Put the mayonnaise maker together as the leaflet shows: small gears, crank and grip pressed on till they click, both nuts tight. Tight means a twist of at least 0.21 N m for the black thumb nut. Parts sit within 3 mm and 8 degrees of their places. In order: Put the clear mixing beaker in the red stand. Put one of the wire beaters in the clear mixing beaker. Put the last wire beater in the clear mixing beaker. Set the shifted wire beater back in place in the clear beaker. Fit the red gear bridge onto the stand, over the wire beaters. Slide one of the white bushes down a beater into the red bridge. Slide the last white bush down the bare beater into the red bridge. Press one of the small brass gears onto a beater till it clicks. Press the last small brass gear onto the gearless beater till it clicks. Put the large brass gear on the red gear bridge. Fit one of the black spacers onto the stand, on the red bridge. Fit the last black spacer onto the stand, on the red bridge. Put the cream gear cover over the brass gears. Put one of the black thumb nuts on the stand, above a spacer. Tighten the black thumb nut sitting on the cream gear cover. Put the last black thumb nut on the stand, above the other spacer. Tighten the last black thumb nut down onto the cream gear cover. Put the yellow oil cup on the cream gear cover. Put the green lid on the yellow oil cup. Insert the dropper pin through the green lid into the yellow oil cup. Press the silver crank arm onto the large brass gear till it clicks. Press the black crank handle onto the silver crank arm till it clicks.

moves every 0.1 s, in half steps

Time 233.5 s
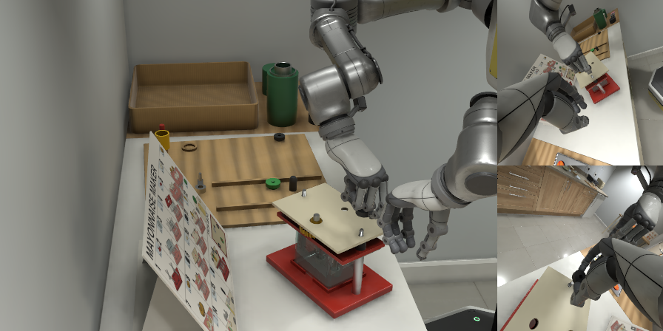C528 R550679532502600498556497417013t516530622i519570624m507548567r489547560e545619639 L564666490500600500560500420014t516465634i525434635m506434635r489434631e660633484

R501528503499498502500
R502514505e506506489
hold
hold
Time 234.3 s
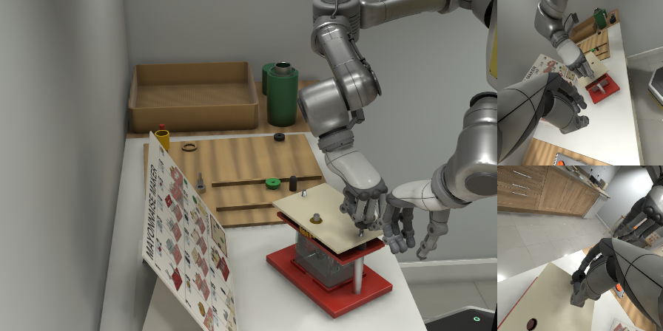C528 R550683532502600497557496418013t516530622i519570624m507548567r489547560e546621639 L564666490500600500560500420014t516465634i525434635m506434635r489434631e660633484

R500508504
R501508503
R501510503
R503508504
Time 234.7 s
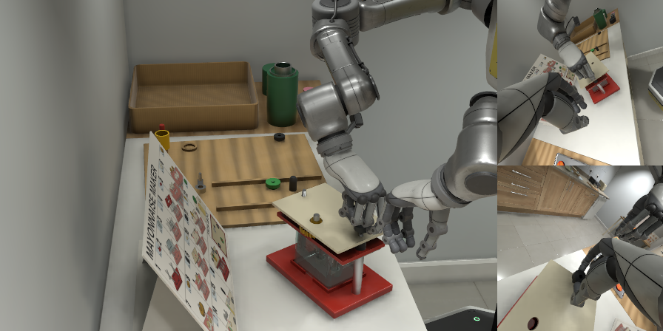C528 R550686532502600496557496418013t516530622i519570624m507548567r489547560e546623639 L564666490500600500560500420014t516465634i525434635m506434635r489434631e660633484

R503508504
hold
R503502504
hold
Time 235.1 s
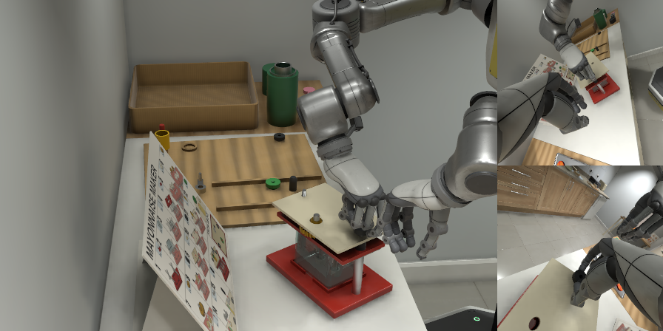C528 R550687532502600496557496418013t516530622i519570624m507548567r489547560e546624639 L564666490500600500560500420014t516465634i525434635m506434635r489434631e660633484

hold
R501498503504500502500t502509498i501491497
R501498503507500504500t501503499i500497499
R504496502t500499500i500501500
R503494504
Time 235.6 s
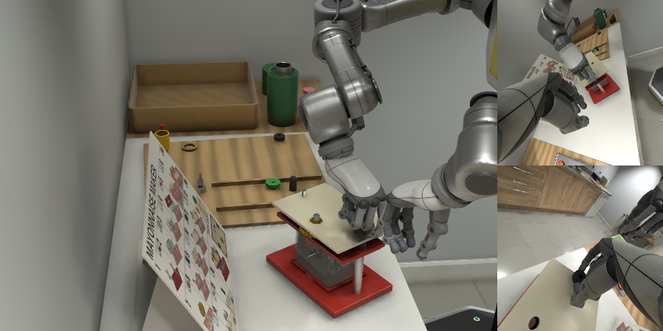C528 R550687532500600499557499418015t516528622i519570624m507548567r489547560e547623637 L564666490500600500560500420014t516465634i525434635m506434635r489434631e660633484

R501492503t500499500i500501500
R501488503i500501500
R503488504t500497500i500503500
R503490504t499494500i499508500m500499504r500499503
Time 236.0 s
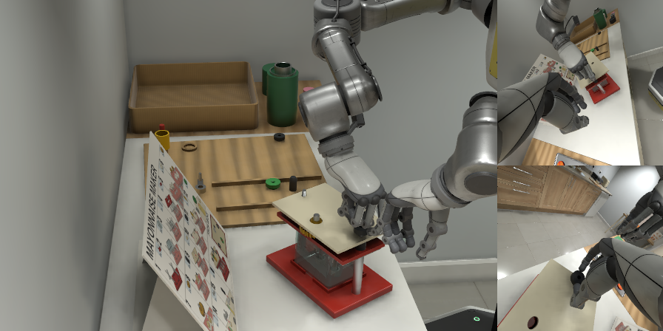C528 R550686532500600499557499418017t516527622i519572624m507548567r489547560e547622637 L564666490500600500560500420014t516465634i525434635m506434635r489434631e660633484

R503494504t498491502i498510500m500499506r500499506
Rt498489505i498511503m500500506
R498498508t497489508i498510506m500500507r500499506
R495498513t497487510i499510509m500500506r501498505
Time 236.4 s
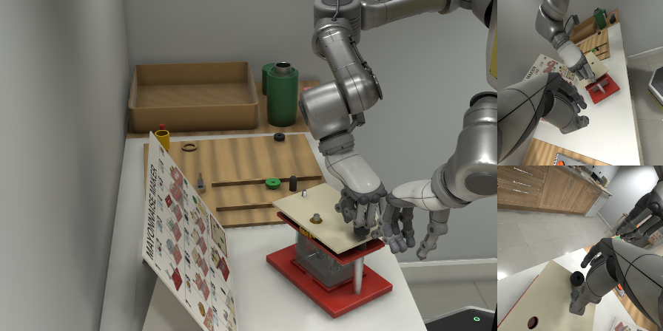C528 R550685532500600499557499418036t513514627i517586627m507547575r489545567e546622638 L564666490500600500560500420014t516465634i525434635m506434635r489434631e660633484

R496498516t498488507i500509508m500500505
R495498518t499494503i500507505m500500503r500499502
R493498517i500503502r500500501
R494498515t500501500
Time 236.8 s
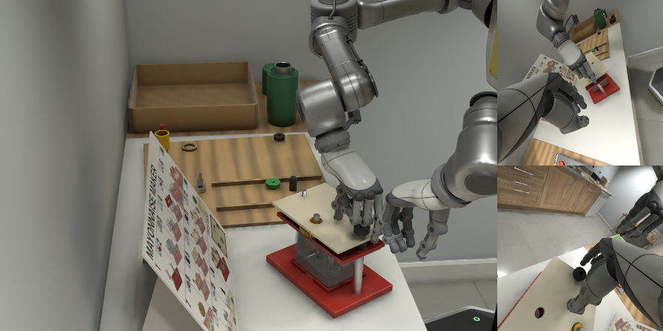C528 R548685535500600499557499418051t511505634i516597635m507547580r489543571e545622641 L564666490500600500560500420014t516465634i525434635m506434635r489434631e660633484

R495498513
R496496512
hold
hold
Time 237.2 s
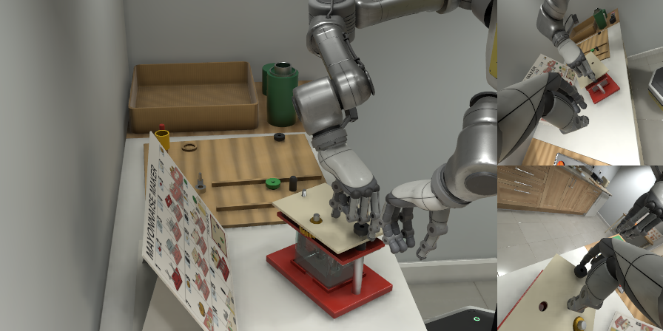C528 R547685537500600499557499418050t511505634i516597636m507547580r489544571e544622642 L564666490500600500560500420014t516465634i525434635m506434635r489434631e660633484

hold
R486496509503500499500
R470496514
R468496517
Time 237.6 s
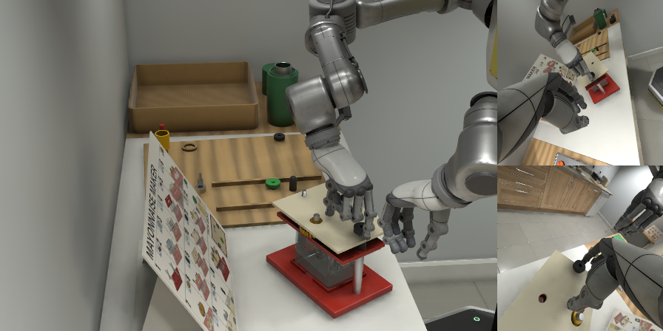C528 R544685538501600500557500418053t511505634i516602635m507547580r489544571e544622642 L564666490500600500560500420014t516465634i525434635m506434635r489434631e660633484

R472498519e500498500
R479498527i500492501
R487498534i501489501
R502498539i503488502
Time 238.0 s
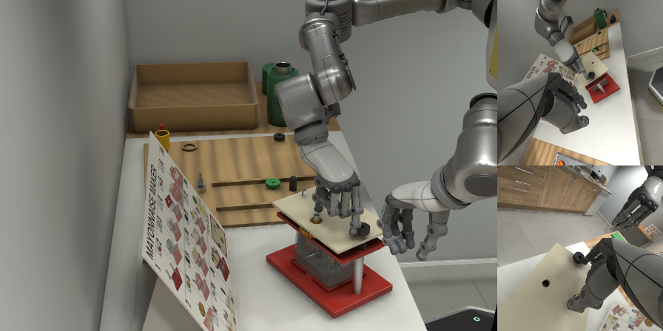C528 R539685541500600500556500417053t511505634i512603634m507547580r489544571e543621645 L564666490500600500560500420014t516465634i525434635m506434635r489434631e660633484

R516498538i505488502
R533500527i505493501
R536498512i503499500
R530498498i500503500
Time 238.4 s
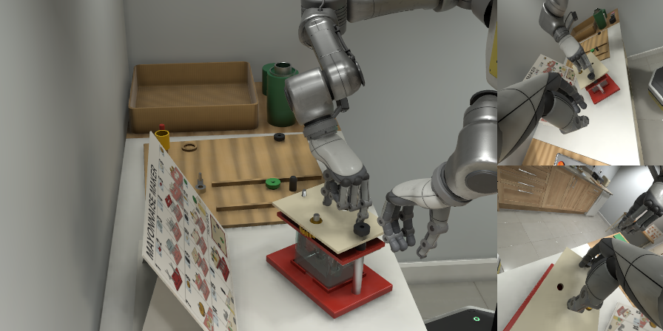C528 R545684546500600500557500418047t511505634i518591636m507547580r489544571e541621651 L564665491500600500560500420014t516465634i525434635m506434635r489434631e660633484

R525500486i499505500
R518500478i498507500
R507498474i498508499
R495498475i497509499
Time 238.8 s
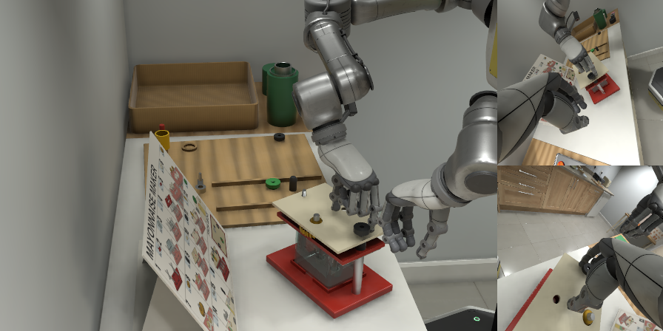C528 R548685542501600501558500418049t511505634i519595636m507547580r489544571e542622647 L564665491500600500560500420014t516465634i525434635m506434635r489434631e660633484

R485498476i496508498e515500467
R477498483
R471498494i497499499
R474496507i499497500
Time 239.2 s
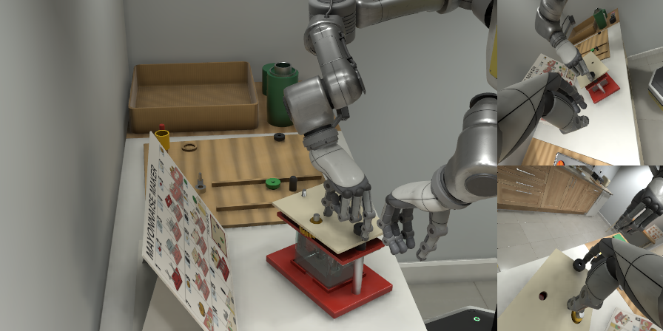C528 R543685538501600501557500418053t511505634i514602634m507547580r489544571e544622642 L564666490500600500560500420014t516465634i525434635m506434635r489434631e660633484

R477496517i500496501
R483496525i501494501
R490498531i502491502
R504498536i503489502
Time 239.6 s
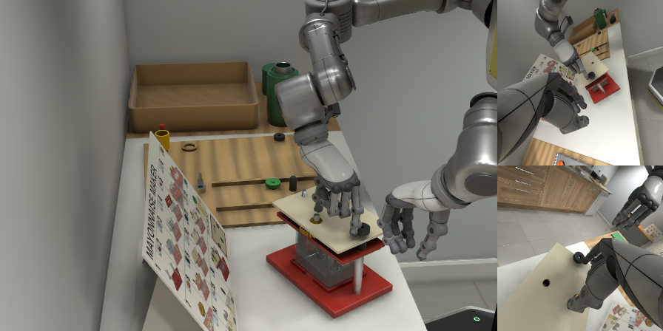C528 R539685542500600500556500417053t511505634i512602634m507547580r489544571e543622645 L564666490500600500560500420014t516465634i525434635m506434635r489434631e660633484

R517500536i504488502
R533500528i505492501
R540500514e499496506
R535498498i502502500
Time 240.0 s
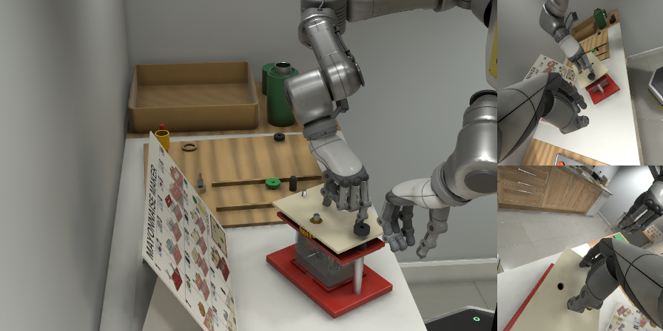C528 R544685547500600500556500417047t511505634i517591636m507547580r489544571e540621651 L564665491500600500560500420014t516465634i525434635m506434635r489434631e660633484

R526498484i499505500
R516500479i499507500
R505500478i498507500
R495498475i497509499
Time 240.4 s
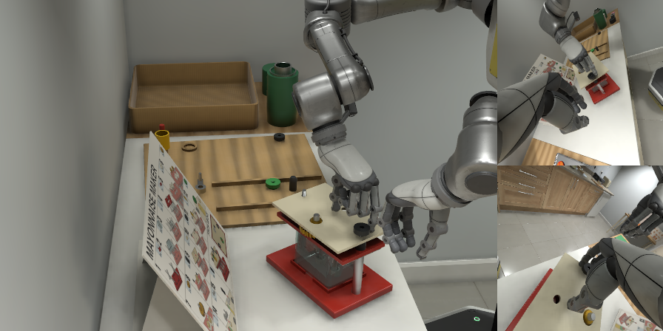C528 R548685542501600501558500418049t511505634i519595636m507547580r489544571e542621647 L564665491500600500560500420014t516465634i525434635m506434635r489434631e660633484

R485498476
R477498483i496503499
R471498494
R474496507i498497500
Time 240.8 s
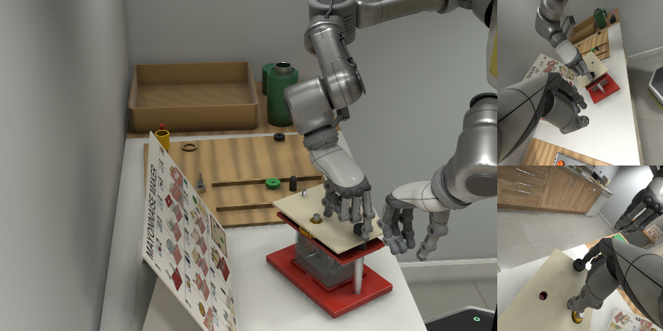C528 R543685538501600501557500418053t511505634i515603635m507547580r489544571e544622642 L564666490500600500560500420014t516465634i525434635m506434635r489434631e660633484

R477496517i499495500
R482496526i500493501
R490498531i502491501
R505498534i504490502
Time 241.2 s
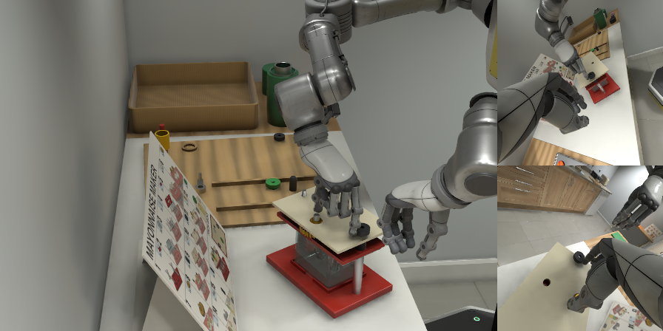C528 R539685541500600500556500417053t511505634i512603634m507547580r489544571e543622645 L564666490500600500560500420014t516465634i525434635m506434635r489434631e660633484

R517500536i504489502e489496521
R533500528i504494501
R538498513i503499500
R533496497i502501500
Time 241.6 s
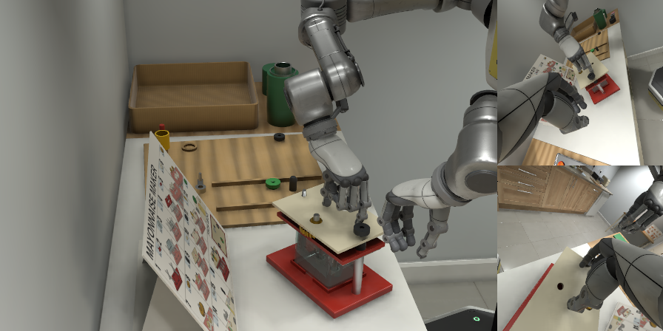C528 R545685546500600500557500418047t511505634i517590636m507547580r489544571e541621651 L564665491500600500560500420014t516465634i525434635m506434635r489434631e660633484

R525500486i501503500
R517500480i500506500
R509500475i499507500
R503498468i498509499
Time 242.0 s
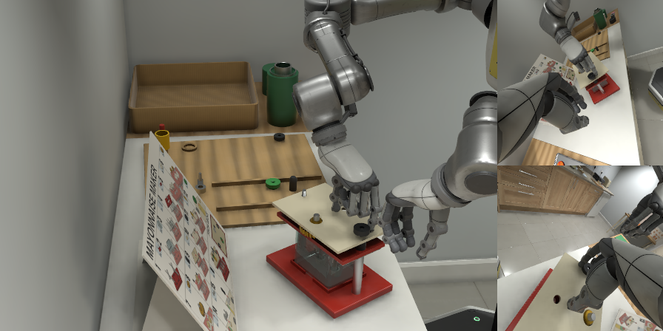C528 R548685542501600501558500418048t511505634i520592636m507547580r489544571e542621647 L564665491500600500560500420014t516465634i525434635m506434635r489434631e660633484

R497498462i498509499
R496498473i497505499
Ri498500500
Ri499498500
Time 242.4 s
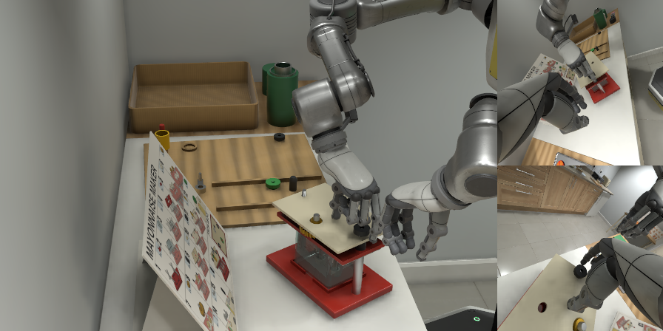C528 R547685536501600501557500418051t511505634i516599635m507547580r489544571e545622641 L564666490500600500560500420014t516465634i525434635m506434635r489434631e660633484

hold
hold
Ri500499500
R493498505
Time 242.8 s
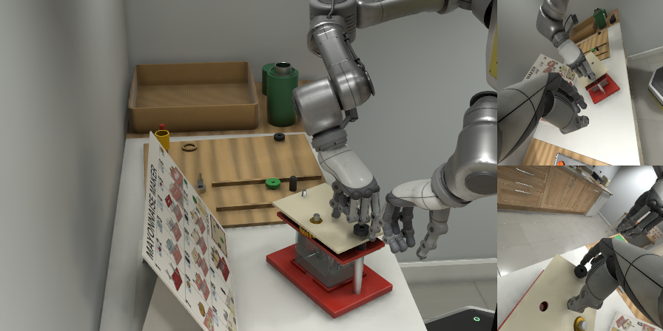C528 R547685537500600500557500418050t511505634i516597635m507547580r489544571e545622641 L564666490500600500560500420014t516465634i525434635m506434635r489434631e660633484

R478498511499500502500
R468498517
R467498519
R475498523i500494501e498498504
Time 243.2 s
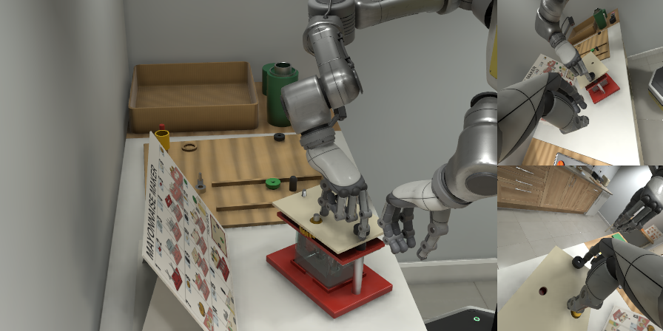C528 R541685539500600500557500418054t511505634i515605634m507547580r489544571e544623643 L564666490500600500560500420014t516465634i525434635m506434635r489434631e660633484

R484498530i501490502
R497498537i502488502
R511498540i504486502
R524498533
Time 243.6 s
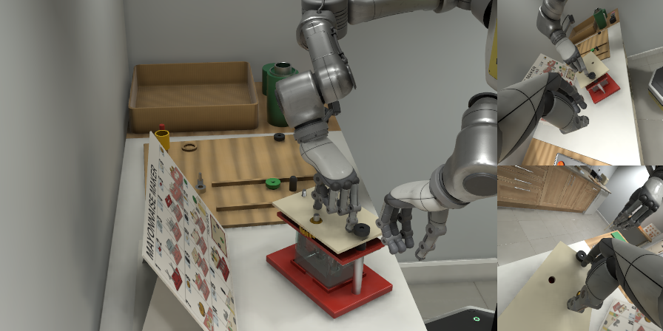C528 R540685545500600500556500417048t511505634i515592636m507547580r489544571e541621649 L563666490500600500560500420014t516465634i525434635m506434635r489434631e660633484

R538498522i505495501
R534498504i502501500
R530500491i500505500
R521500482i498506500
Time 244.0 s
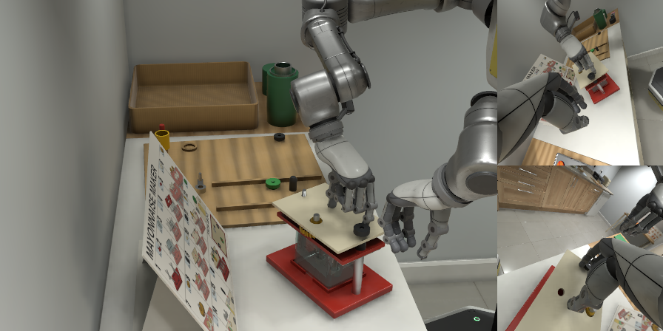C528 R547685545500600500557500418048t511505634i518591636m507547580r489544571e541621651 L564666490500600500560500420014t516465634i525434635m506434635r489434631e660633484

R512500477
R501498476i497507499
R491498475i497508499
R479496480i496506498
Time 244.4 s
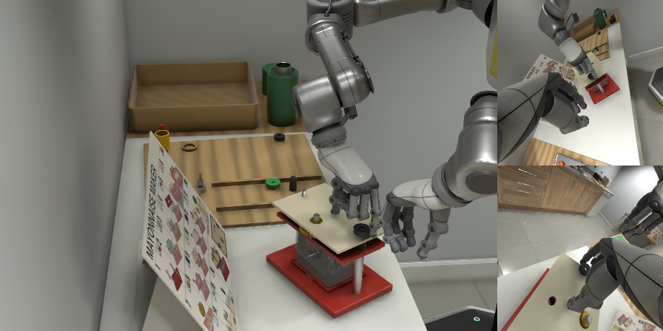C528 R547685540500600500558500418052t511505634i517601635m507547580r489544571e543622645 L564665490500600500560500420014t516465634i525434635m506434635r489434631e660633484

R472496488
R472498501i498497500e507498483
R476498512i499495501
R480496521i500494501
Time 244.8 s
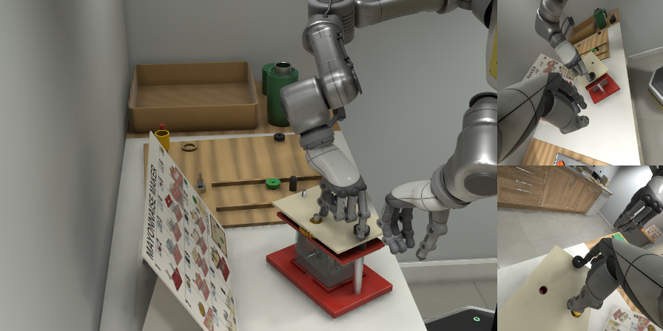C528 R541685539500600500557500418054t511505634i513603634m507547580r489544571e544622643 L564666490500600500560500420014t516465634i525434635m506434635r489434631e660633484

R485496528i501492501
R496498534i503491501
R510500537i504489502
R525500534i505491501
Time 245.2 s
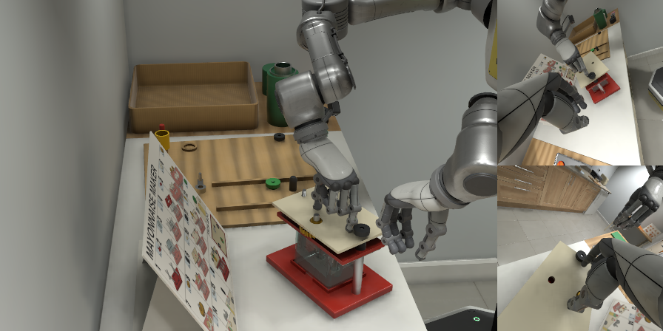C528 R540685545500600500556500417048t511505634i514593635m507547580r489544571e541621649 L563666490500600500560500420014t516465634i525434635m506434635r489434631e660633484

R538500522
R537498506i503501500
R530500491i500504500
R521500482i499505500
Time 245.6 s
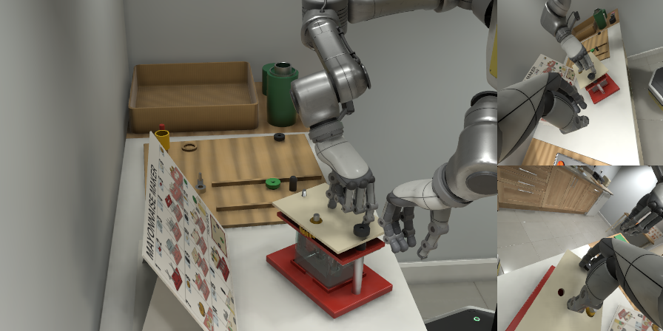C528 R547686545500600500557500418047t511505634i518591636m507547580r489544571e541621650 L564666490500600500560500420014t516465634i525434635m506434635r489434631e660633484

R511498479i498506500
R501498476i497508500
R491498475i497508499e516500465
R479498480i496506499
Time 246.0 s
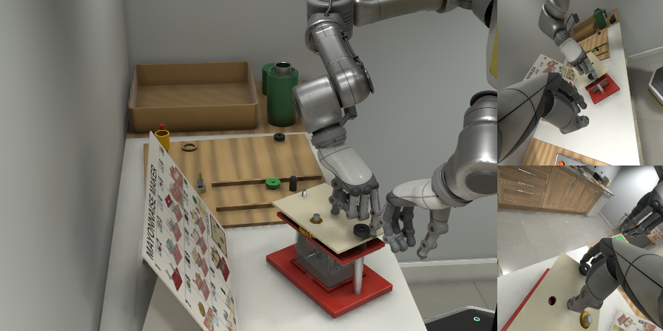C528 R547686540500600500558500418052t511505634i518600636m507547580r489544571e543622645 L564665491500600500560500420014t516465634i525434635m506434635r489434631e660633484

R472498488
R472496501i498497500
R476496512
R480496521i500494501
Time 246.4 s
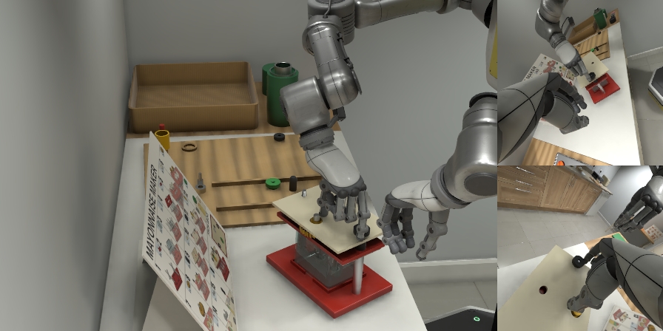C528 R542686539500600500557500418054t511505634i514604634m507547580r489544571e544622643 L564666490500600500560500420014t516465634i525434635m506434635r489434631e660633484

R487498529i501492501
R498498535i502490502
R510498537i504488502
R525500534i504490501
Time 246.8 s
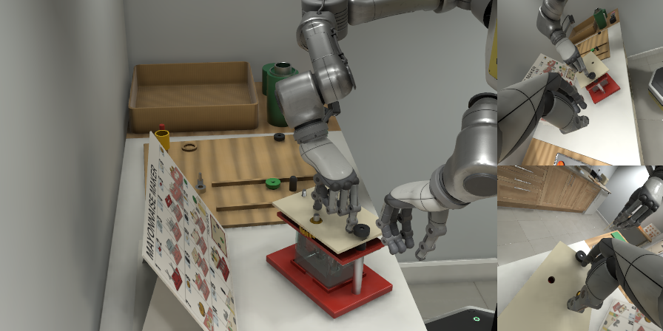C528 R540685545500600500556500417048t511505634i514593636m507547580r489544571e541622649 L563666490500600500560500420014t516465634i525434635m506434635r489434631e660633484

R537502524i505495501
R536498505i503501500e502496496
R530498491i500504500
R523500483i499505500
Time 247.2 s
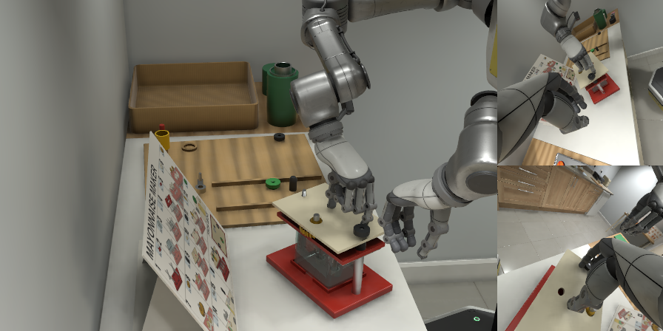C528 R547686545500600500557500418047t511505634i518591636m507547580r489544571e541621650 L564666490500600500560500420014t516465634i525434635m506434635r489434631e660633484

R512500477i498508500
R504498471i498508499
R499498463i497510499
R497498467i496507498
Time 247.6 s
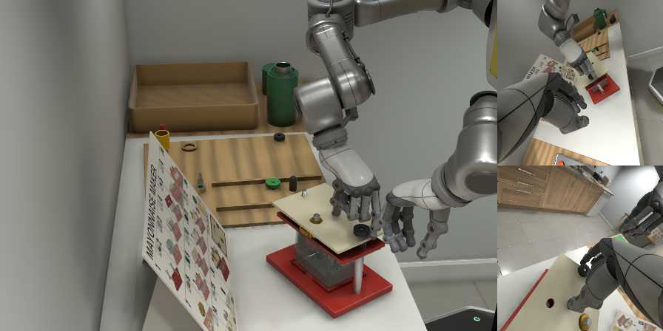C528 R548686538500600500557500418052t511505634i516599635m507547580r489544571e544622644 L564666490500600500560500420014t516465634i525434635m506434635r489434631e660633484

Ri498501499
Ri500498500
Ri501497501
R502496505i501497501
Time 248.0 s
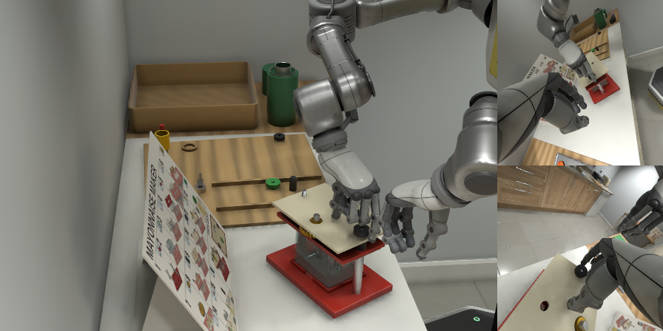C528 R547686537500600500557500418051t511505634i516598635m507547580r489544571e544622642 L564665491500600500560500420014t516465634i525434635m506434635r489434631e660633484

R493496505
R476496512
R467496516
R467496519
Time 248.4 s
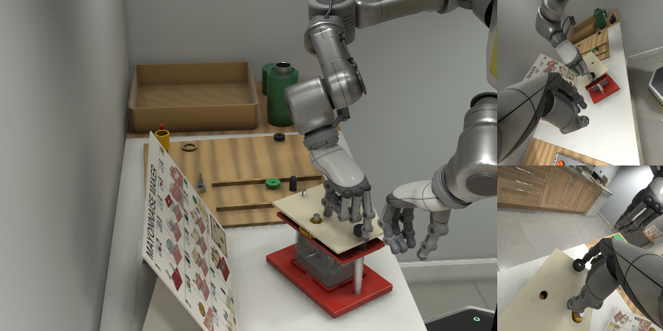C528 R543685538500600500557500418054t511505634i516604635m507547580r489544571e544622643 L564666490500600500560500420014t516465634i525434635m506434635r489434631e660633484

R474498525i500493501
R483498532i501490501
R497498537i502487501e491494527
R511498540i504487502
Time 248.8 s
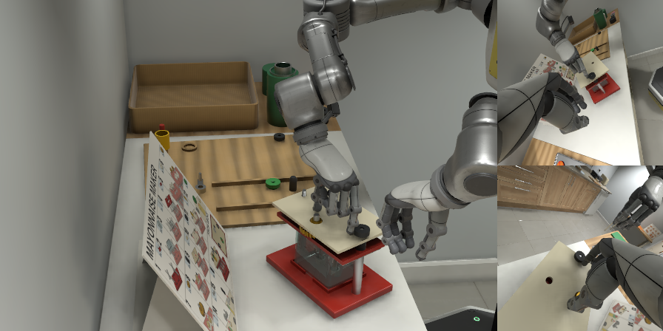C528 R539685543500600500556500417051t511505634i513599635m507547580r489544571e542622647 L563666490500600500560500420014t516465634i525434635m506434635r489434631e660633484

R526498532500498500500i505491501
R534498518i503499501
R532500503i500504500
R529502492i499505500
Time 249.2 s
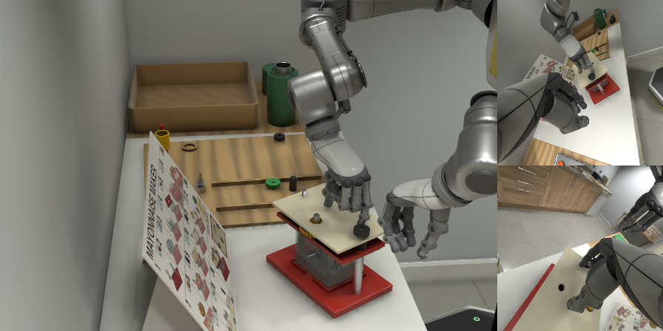C528 R545685546499600500557500418048t511505634i517592636m507547580r489544571e540621652 L564666490500600500560500420014t516465634i525434635m506434635r489434631e660633484

R522500484i499505499
R512498477i498506499
R502496474i498508499
R492496473i497510499
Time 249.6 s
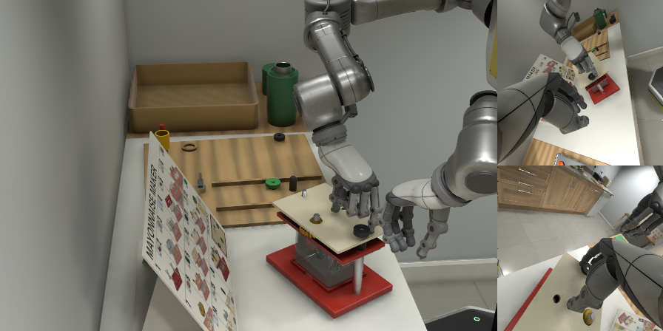C528 R548685542500600500557500418050t511505634i518596636m507547580r489544571e542621647 L564665491500600500560500420014t516465634i525434635m506434635r489434631e660633484

R480496478i496507499
R472498488
R470498500i498498500
R473498513i499495501
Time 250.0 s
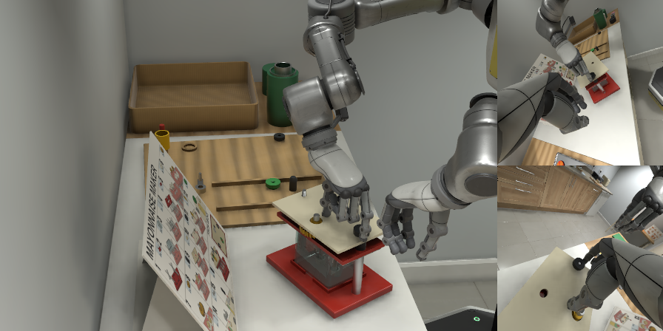C528 R542686539500600500557500418054t511505634i514604634m507547580r489544571e544623643 L564666490500600500560500420014t516465634i525434635m506434635r489434631e660633484

R479496523i500494501
R487496529i501491501
R496498538i503489501e489496526
R504500549i504489502e485494537
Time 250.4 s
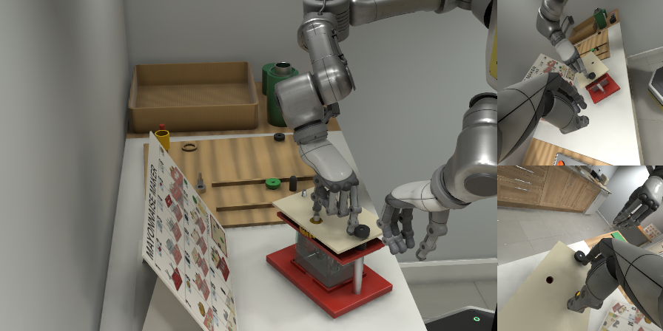C528 R539685544499600500556500417051t511505634i513598634m507547580r489544571e542622648 L563666490500600500560500420014t516465634i525434635m506434635r489434631e660633484

R520498549i504492501
R537496533i502498501
R547498509i500502500
R548500487i500504500
